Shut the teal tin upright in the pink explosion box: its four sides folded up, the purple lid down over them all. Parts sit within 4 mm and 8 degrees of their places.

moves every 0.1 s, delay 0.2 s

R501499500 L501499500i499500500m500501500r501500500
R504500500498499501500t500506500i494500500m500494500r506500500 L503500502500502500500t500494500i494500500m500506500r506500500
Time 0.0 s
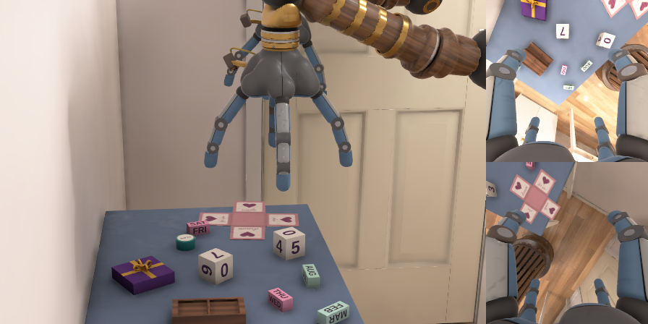C518 R522598698486599491520512597196t500390679i609500679m500609679r391500679e618551759 L516595558500600500499500600196t500610679i610500679m500390679r390500679e611560584

R508500499496497503500t500512500i489500500m500489500r511500500 L505501505499506501500t500488500i488500500m500512500r512500500
R513500499493494504500t500511500i489500500m500489500r511500500 L508502510499510501500t500489500i488500500m500512500r512500500
R516500499490492506500t500509500i489500500m500489500r511500500 L511503513499514501500t500491500i489500500m500511500r511500500
R518501499488491507500t500506500i489500500m500489500r511500500 L512504515498516502500t500494500i489500500m500511500r511500500
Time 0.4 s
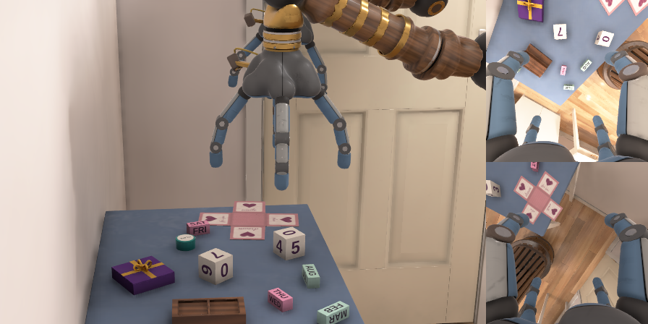C518 R523598697483598486516517597183t500399679i601500679m500601679r399500679e622552760 L517596560500600499505501600182t500601679i601500679m500399679r399500679e613560585

R519501499487490507500t500505500i489500500m500489500r511500500e538509502 L512504516498517502500t500495500i489500500m500511500r511500500
R520501498487490507500t500505500i489500500m500489500r511500500 L513505517498517501500t500495500i489500500m500511500r511500500
R519501498487490507500t500507500i490500500m500490500r510500500 L512506516498517501500t500493500i489500500m500511500r511500500
R519501498487490506500t500508500i496500500m500496500r504500500 L512506516499517501500t500492500i489500500m500511500r511500500
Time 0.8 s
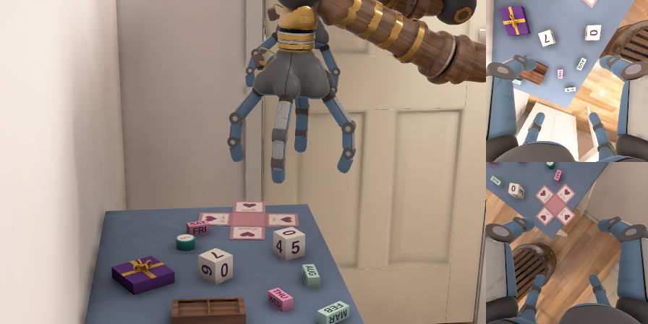C518 R531598696476591466500535594161t500407679i588500679m500588679r412500679e639557760 L522598567497600497529504595161t500593679i587500679m500413679r413500679e620563586

R519501498487489506500t500508500i496500500m500496500r504500500e526496512 L512505516499517501500t500491500i489500500m500511500r511500500
R519501498486489507500t500497500m500498500r502500500e522489523 L512504516498518502500t500491500i489500500m500511500r512500500
R519502498486490507500t500504500i485500499m500485499r515500499e519485528 L513505516498518502500t500491500i489500500m500511500r511500500
R519502499487490507500t500501500i499500500m500499500r501500500e515483527 L513505516499517502500t500491500i495500500m500505500r505500500
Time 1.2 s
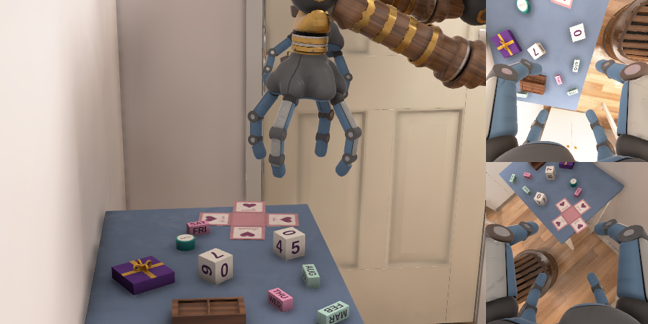C518 R538599694474579445480552583145t500417679i581500679m500581679r419500679e655558762 L527600574494600495554507584138t500583679i575500679m500425679r425500679e628566587

R519502499487489507500t500505500i499500500m500498500r502500500e511484524 L512505516499517501500t500491500i495500500m500505500r504500500
R519503498486489506500t500503500i507500500m500507500r493500500e507486520 L513505516498517501500t500490500
R518505497486490506500e504488516 L512505516498517502500t500498499i494500499m500506499r506500499
R517506497487490507500m500503500r497500500e502491511 L512505515498517502500t500489498i480500496m500520496r520500496
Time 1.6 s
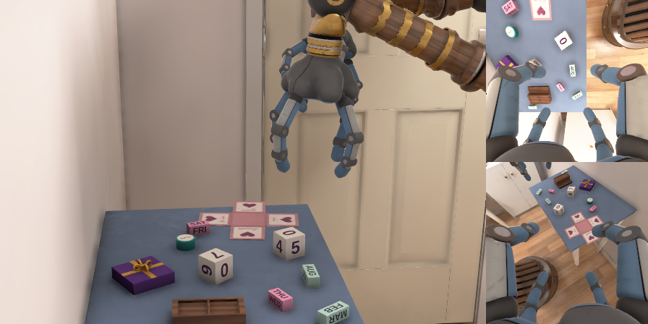C518 R547599693476563427462563567139t500418679i577500679m500576679r424500679e663552773 L532603581490599495574511566119t500572679i567500679m500433679r433500679e636569588

R518507498487489507500i501500500e500495506 L513505515498517501500t500497500i500500499m500500499r501500500
R519509497487489507500e497499502 L513505515499518501500t500490499i492500499m500508499r508500499
R519511496487490507500e495501499 L513505515499518501500t500502501i510500502m500490502r490500502
R518511496487490507500e491502498 L513505515498517502500
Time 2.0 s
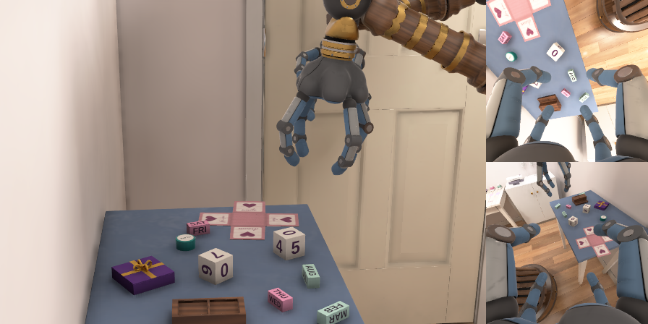C518 R554601692483545412446570546140t500420679i580500679m500580679r420500679e665548779 L537605589486599495589515544101t500563678i557500677m500443677r443500678e644570590

R516510496488490507500e487503498 L512505515498517502500i508500501
R513508497491492506500e487502498 L512506515499517501500
R510506498493494504500e488501499 L512506515499517501500
R506503498496497502500e491500499 L512506515498517502500m500499500
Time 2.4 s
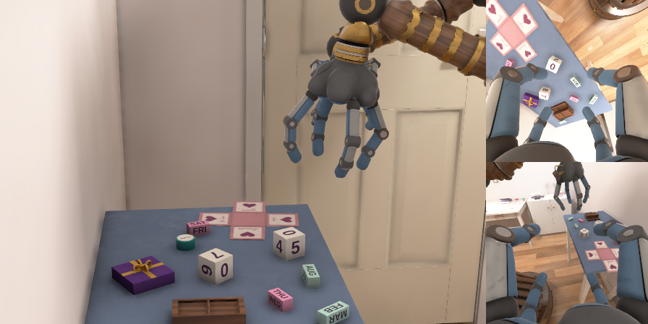C518 R562606690492526404433570524140t500420679i580500679m500580679r420500679e663548778 L542608596482598496597518518109t500565679i564500679m500436679r436500679e652571590

R503501498 L513507515498518502500
L513508515499518502500
L513509515499517502500
L513509515498517501500
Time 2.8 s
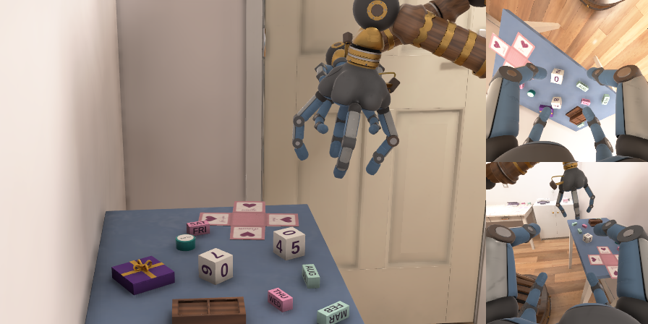C518 R564607690495521402430569518140t500420679i580500679m500580679r420500679e660548778 L547611603479598499597520490110t500565679i565500679m500436679r436500679e660571590

R501499499 L512510516498517501500
L513511516498517502500
L513511515499517502500
L513511515499517501500
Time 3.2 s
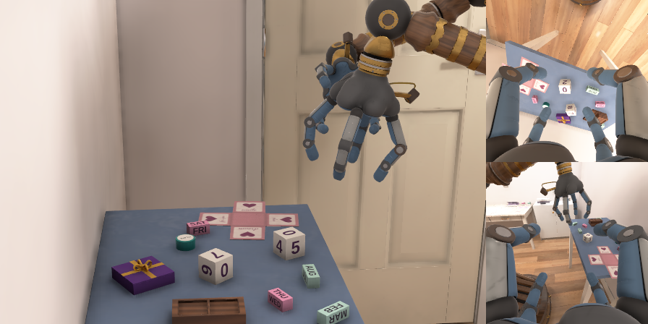C518 R564607690495521402430569518140t500420679i580500679m500580679r420500679e660548778 L552615611477597501591522464110t500565679i565500679m500435679r436500679e667571590

L512512515498518501500
L512511515498517502500
L511510514499515502500
L509508511500513501500
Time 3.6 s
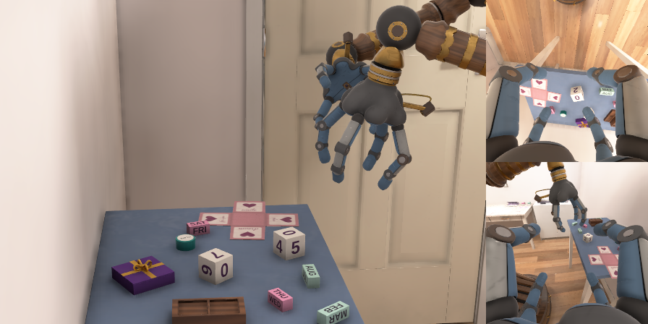C518 R564607690495521402430569518140t500420679i580500679m500580679r420500679e660548778 L557620618476597505577522440110t500565679i565500679m500435679r436500679e673571589

L508506507500510501500
L505503503500505501500
L502501501
L500500500500500500500
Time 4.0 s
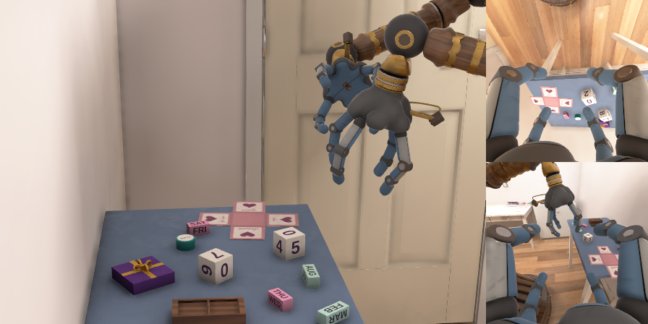C518 R564607690495521402430569518140t500420679i580500679m500580679r420500679e660548778 L561624623476597508565523427110t500565679i565500679m500435679r436500679e677570587

hold
L501499499
hold
hold
R502498498 L502499498
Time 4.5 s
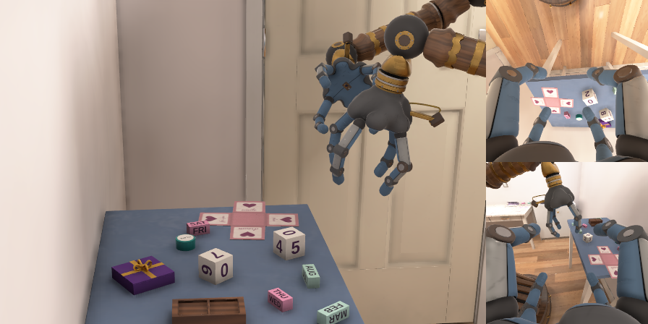C518 R564607690495521402430569518140t500420679i580500679m500580679r420500679e660548778 L561624623476597508565522427110t500565679i565500679m500435679r436500679e677570587

hold
L502499498
hold
hold
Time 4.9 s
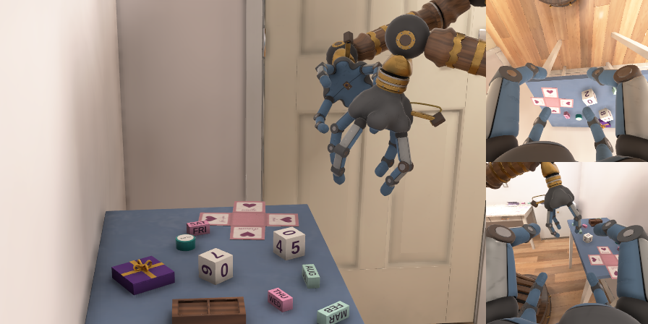C518 R564607690495521402430569518140t500420679i580500679m500580679r420500679e660548778 L561624623476597508565523427110t500565679i565500679m500435679r436500679e677570587

B501500500
B506498500
B515494500
B525490500
B534487500
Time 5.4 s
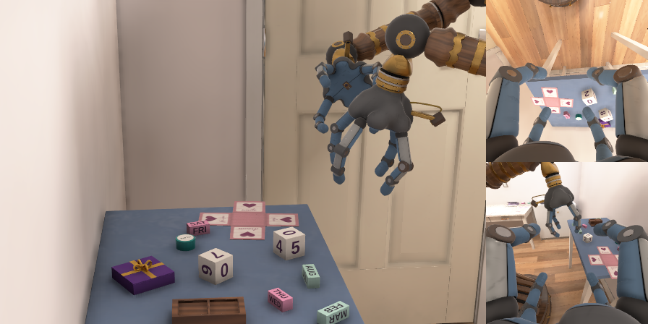C518 R564606690495521402430569518140t500420679i580500679m500580679r420500679e659548778 L561624623475597508565523427110t500565679i565500679m500435679r436500679e676570587

B541485500
R498501500 B547483500
B550481500
B551481500
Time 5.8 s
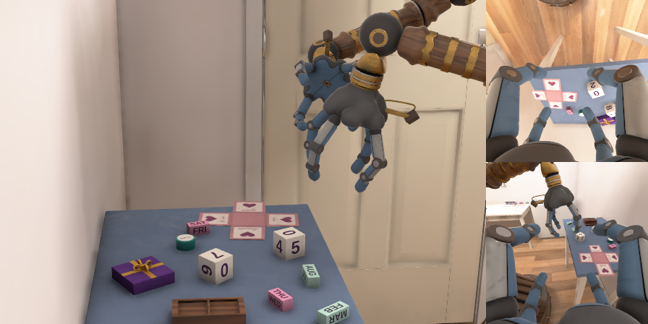C518 R550607695495521402430569518140t500420679i580500679m500580679r420500679e645548783 L547624628475597508565523427110t500565679i565500679m500435679r436500679e662570593

B549482499
B547483499
B542484500
B535487500
